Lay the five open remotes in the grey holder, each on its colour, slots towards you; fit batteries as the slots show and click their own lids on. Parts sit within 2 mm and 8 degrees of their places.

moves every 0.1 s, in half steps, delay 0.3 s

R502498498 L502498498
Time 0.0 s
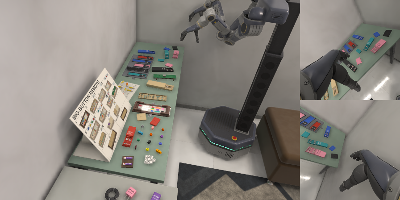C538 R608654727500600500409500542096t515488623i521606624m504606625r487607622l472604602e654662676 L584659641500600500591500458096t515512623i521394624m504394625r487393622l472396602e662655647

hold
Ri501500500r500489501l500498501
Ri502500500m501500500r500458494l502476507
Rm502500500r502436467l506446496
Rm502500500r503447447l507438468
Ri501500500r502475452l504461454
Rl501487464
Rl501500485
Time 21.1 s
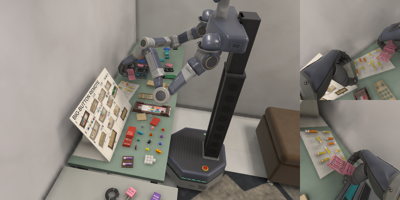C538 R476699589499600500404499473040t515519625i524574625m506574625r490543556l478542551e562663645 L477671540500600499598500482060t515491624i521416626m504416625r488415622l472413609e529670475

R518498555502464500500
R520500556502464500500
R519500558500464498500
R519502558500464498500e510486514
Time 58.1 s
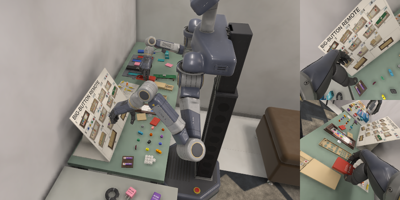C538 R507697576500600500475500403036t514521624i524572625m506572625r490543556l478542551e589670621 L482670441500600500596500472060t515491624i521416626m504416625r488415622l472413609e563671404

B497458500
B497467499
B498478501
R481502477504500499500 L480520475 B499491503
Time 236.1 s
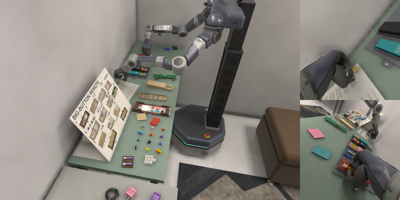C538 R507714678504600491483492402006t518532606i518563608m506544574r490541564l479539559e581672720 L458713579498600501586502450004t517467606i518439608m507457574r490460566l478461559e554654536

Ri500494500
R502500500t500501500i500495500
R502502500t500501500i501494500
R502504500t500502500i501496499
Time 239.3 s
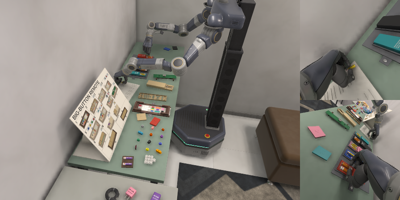C538 R508710678500600500482500402004t517533606i518561608m506544574r490540566l479539560e582671722 L459720579499600502586502449000t517464606i518443608m507457574r490460566l478461559e554657538

Lm500500497r500500497l501499497
Lt501496498m500500497
Lm500500497r500500497l501499498
R502496502t500497501i499502500 Li500503499m500500497r500500497l500500498
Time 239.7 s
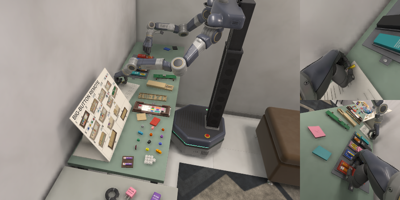C538 R508710678500600500482500402004t517533606i518561608m506544574r490540566l479539560e582671722 L459720579499600501586502449000t518465606i519444608m507457573r490460565l478461558e553657538

R502482502 L504496501m500500497l500500498
R502466500 L504490501m500500497r500500497l500500498
R502446500t500499500 L502478500
R502428500e481470515 L502466502i501504498m500500497r499499498l500499498
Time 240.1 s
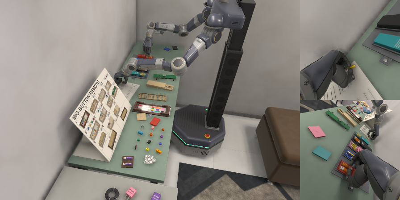C538 R508710678500600500482500402006t517532606i518562608m506544574r490540566l479539560e582671722 L459720579499600502586502449000t518465606i519444608m507456569r491460561l479460555e554657538

R502416500 L508454513498504500500e496476489
R504408501 L518448527498510500500e494474489
R504404501 L529454551498520498500m500499499r500498499e492482497
R502406500 L540468571499530496500e487488506
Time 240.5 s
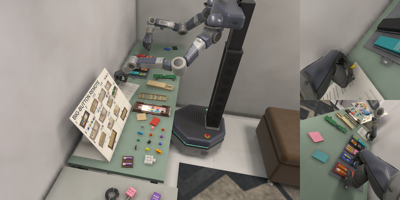C538 R508697678500600500483500402008t517531607i518563608m506544574r490540566l479539560e579666725 L459714579499600501586502449000t518465606i519444608m507456566r490460558l479460553e553654536

R502406500 L544480582497534495500e484492514
R502408500498500498500 L546486582496534497500e481496519
R502418500 L548490582496536497500e481496521
R502430500 L548492582497536495500e478496527
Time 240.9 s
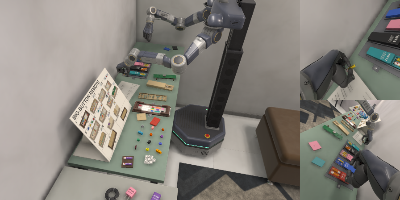C538 R508676678499600500482500402008t517531607i518563608m506544574r490540566l479539560e573656727 L466706591501600500575499434000t518465606i519444608m507456564r490458557l478459552e551651536

R504448501 L546494582497534495500e475496533
R504466501 L546494584496534497500e474496536
R502482500 L548498582496536497500e473498540
L548500582496536497500e473498544
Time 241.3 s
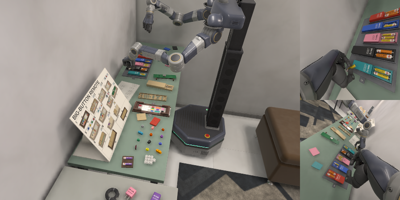C538 R508657678500600500482500402008t517531607i518563608m506544574r490540566l479539560e569647728 L477704612503600496552495415000t518465606i519444608m507455564r490458557l478459552e547650541

L546500582496534497500e474498549
L548502582496534499500e474496553
L548504582496534499500e475496557
L546508580496534499500e476498563
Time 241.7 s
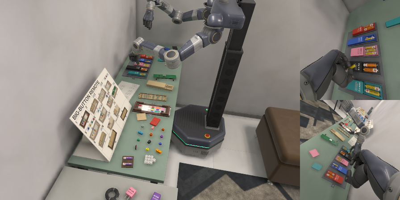C538 R508655678500600500482500402008t517531607i518563608m506544574r490540566l479539560e568646728 L487704630503600491527491404000t518465606i519444608m507455564r490458557l478459552e541649550

L546510580496534499500e479498568
L546514580496534499500e483500572
L542520569496530499500e487502569
L534524556498524502500
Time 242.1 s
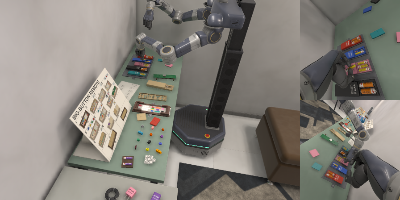C538 R508655678500600500482500402008t517531607i518563608m506544574r490540566l479539560e568646728 L496706646501599488504488401000t518465606i519444608m507455564r490458557l478459552e536649564

L521526534500514502500
L510526514
L504516501
L502504498
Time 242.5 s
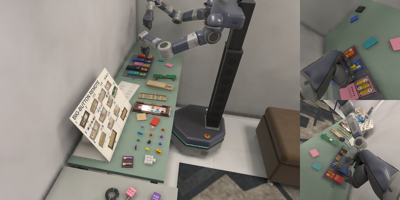C538 R508655679500600499482500402008t517531607i518563608m506544574r490540566l479539560e568646728 L505711661498599485483485403000t518465606i519444608m507455564r490458557l478459552e535650576

hold
hold
L500506498504498499500
L500514498509496495500
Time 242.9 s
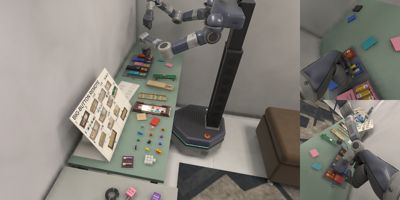C538 R508655678500600500482500402008t517531607i518563608m506544574r490540566l479539560e568646728 L505714661498599485483485403000t518465606i519444608m507455564r490458557l478459552e535651576

L500512498509498497500
L500508498t500497499i500503498
L502504498500500500500t500499500i500501500
L502502498t500501500i500499500
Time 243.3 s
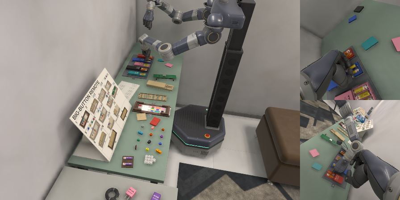C538 R508655678500600500482500402008t517531607i518563608m506544574r490540566l479539560e568646728 L505716661500599490484490402000t518465606i519444608m507455564r490458557l478459552e537654575

Lt500502500i500497500
Lt500504501i500496500
Lt500502500i500496500m500501503r500500502l500500502
Lm500501506r500502503l500501504
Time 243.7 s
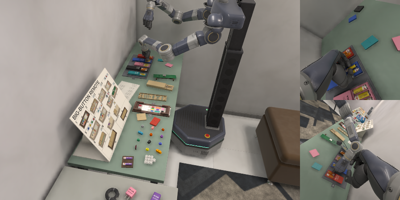C538 R508655678500600499482500402008t517531607i518563608m506544574r490540566l479539560e568646728 L505717661500599490484490402001t518465606i519443608m507455564r490458557l478459552e537654575

Li499499500m500501507r500503504l500501503
Lm499500506r500502504
Lm499500504r500501503l500500502
hold
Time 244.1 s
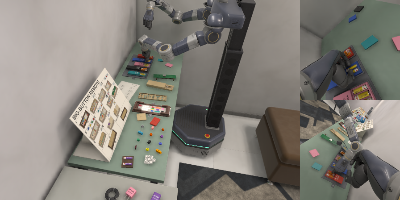C538 R508655678500600500482500402008t517531607i518563608m506544574r490540566l479539560e568646728 L505717661500599490484490402004t518467606i519440608m507457570r490459560l478460555e537654575

L502494498502500500500r500500502
L502490498506500501500r500500502l501500502
L502488498512502500500
L502490498514502498500t500496500i501505500r500499502l501501502
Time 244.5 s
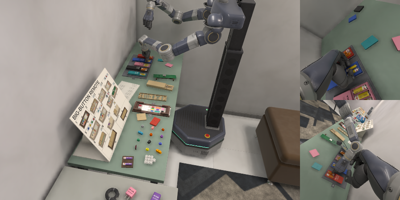C538 R508655678500600499482500402008t517531607i518563608m506544574r490540566l479539560e568646728 L505716661500600490484490402004t518467606i518439608m506457573r490460563l478460557e537654575

L502494498512502500500t500495500
Li501506499
Li501506499m500500501
hold
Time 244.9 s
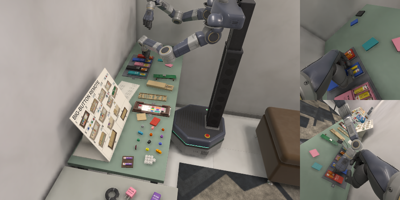C538 R508655678500600500482500402008t517531607i518563608m506544574r490540566l479539560e568646728 L505715661500600499483499402000t518465606i519442608m506457573r490460566l479461559e539657572

L502500498t500499500i500504500
L502504498t500498500
L502512498t500497500
L502520498t500496500
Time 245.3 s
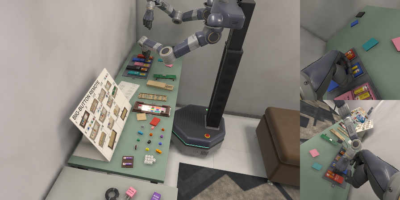C538 R508655678500600500482500402008t517531607i518563608m506544574r490540566l479539560e568646728 L505715661500600500483500402000t518462606i519448608m506457574r490460566l479461559e539657572

L502520498t500498500
L502522498t500499499i500503498m500499499r500500499l500500499
L502522498t501498499i501505498m500500497r500500497l500500497e501502506
hold
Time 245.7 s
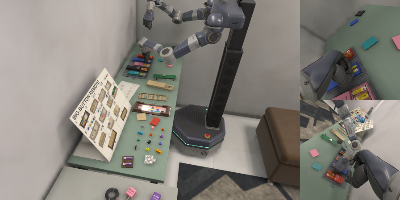C538 R508655678500600500482500402008t517531607i518563608m506544574r490540566l479539560e568646728 L505717661500600500483500401000t517459605i519448608m506457574r490460566l479461559e539658572

Li501504499m500500497r500500497
L503520494m500500497r500500497l501499498
hold
Lt500498501m500500497r500500497l501499498
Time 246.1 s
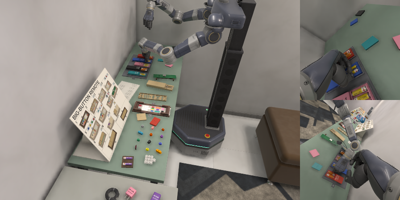C538 R508655678500600500482500402008t517531607i518563608m506544574r490540566l479539560e568646728 L505718662500600501483501401000t518460603i520448607m506457570r490460562l479461556e539658573

L503516494i500504499l500500498
L505506495t500500502i500501500m500500499r499500500l501500500
L505492495t500504503i499495501m500500504r500500503l501501502
L505478495t500507502i499491501m500500505r500500504l501502503
L507462497t500507502m500500505l500500505
L528454492502506500500r500500502
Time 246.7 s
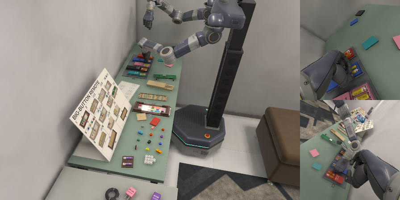C538 R508656678500600499482500402008t517531607i518563608m506544574r490540566l479539560e568646728 L505717661500600500483500402000t518460604i520448607m506457568r490460560l479460554e539658572

L551456488502512500500t500504500i499496500m500500502r500500502e498488471
L571466483500518500500t499511500i498489500r500500502l500500501e503494466
L586478479500524498500t498515501i497482500e511504465
L594490478500524498500t498513502e515512466
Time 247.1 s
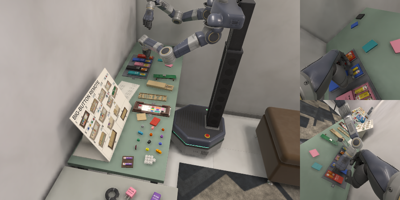C538 R508655678500600500482500402008t517531607i518563608m506544574r490540566l479539560e568646728 L509709660500600501480500402004t517467607i519439608m506457573r490460564l479461559e539655567

L595496476500524498500t498509501e517514468
L595504476502524498500e520518473
L591512478502524498500e520518477
L578520482500522498500t501501499
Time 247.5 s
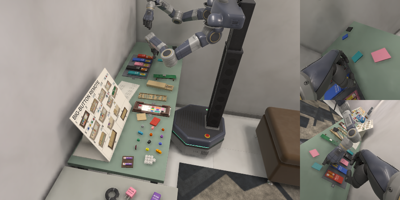C538 R508655678500600500482500402008t517531607i518563608m506544574r490540566l479539560e568646728 L528706656500600501463501407027t516481608i516422608m506457574r490460566l479461560e542657559

L561526485500518500500
L540528492500510500500
L521526495
L509516497
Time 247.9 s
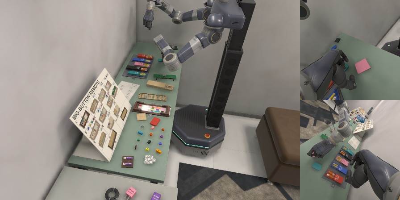C538 R508655678500600500482500402008t517531607i518563608m506544574r490540566l479539560e568646728 L546709651501600502448502415031t515485607i516421608m506457574r490460566l479461560e546661554

hold
hold
hold
L500514500
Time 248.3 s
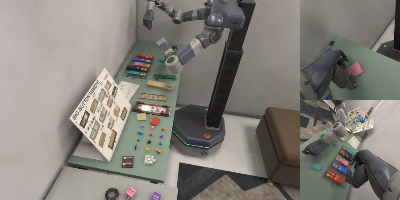C538 R508655678500600500482500402008t517531607i518563608m506544574r490540566l479539560e568646728 L550713650501600502445502416031t516485607i516421608m506457574r490460566l479461560e548664554

L500530500
L502532498
L502526498t500497500i501504500
L502516498t501495500i501505500
hold
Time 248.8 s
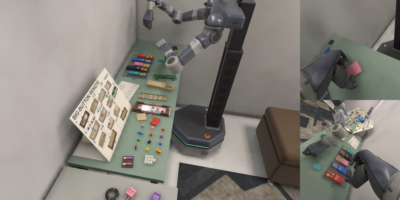C538 R508655678500600500482500402008t517531607i518563608m506544574r490540566l479539560e568646728 L549718650501600502446502416031t516485607i516421608m506457574r490460566l479461560e549666555

L500500500t500496500i500505500
Lt500500499i500501499
Lt499498499i500503499m500500498r500500498l500500498
Lt500498499m500500497r500500497l500500497
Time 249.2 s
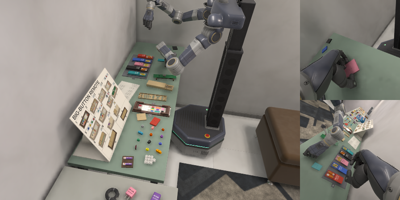C538 R508655678500600500482500402008t517531607i518563608m506544574r490540566l479539560e568646728 L549720650501600502446502416025t516481607i516426608m506457574r490460566l479461560e550667555

Lt500497499i500503499m500500497
Lm500500497r500500497l501500497
Lm500500497r500500497
Lm500500497l500500498
L502500498
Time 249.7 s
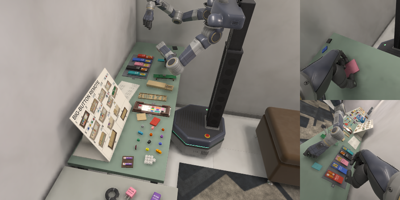C538 R508655678500600500482500402008t517531607i518563608m506544574r490540566l479539560e568646728 L549720650501600502446502416025t516481607i516426607m506457571r490460563l479461557e550667555

Lm500499498r499499499l500499498
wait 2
Lm500500499r500499499
L502496498
L502482498e490486500
L498466498
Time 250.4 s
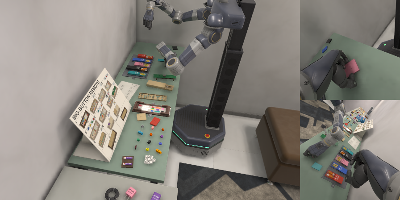C538 R508655678500600500482500402008t517531607i518563608m506544574r490540566l479539560e568646728 L549721650501600502446502416025t516481607i516426607m506456567r490459560l479460554e550667555

L490448498500498500500
L475438494500494500500
L445448489500486500500
L416466483498478500500e487474494
